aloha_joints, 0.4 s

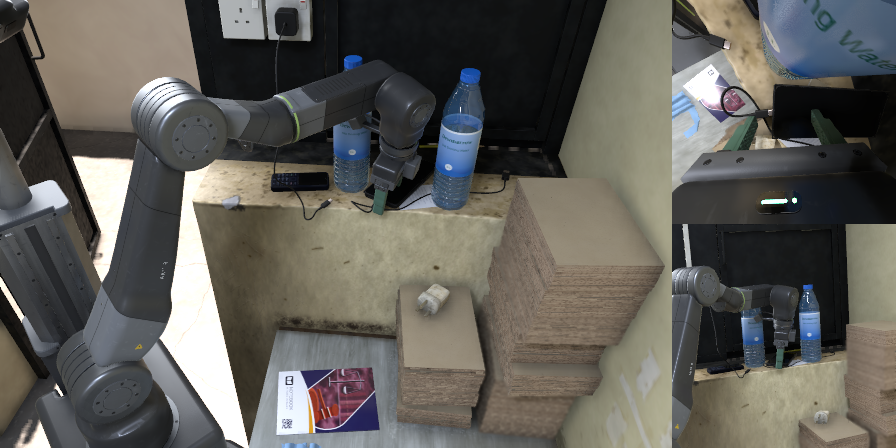R joints -88 36 54 12 87 -116, 93 585 395, -20 8 -98, -40 91 15, 78. Torso joints 472. Camera 680 -18 1013, -60 48 -64, 63 78 -1
[-1.544, 0.622, 0.936, 0.206, 1.511, -2.026, 0.71, 0.472]

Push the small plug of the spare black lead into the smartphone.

[-1.549, 0.653, 0.936, 0.198, 1.527, -2.008, 0.66, 0.471]
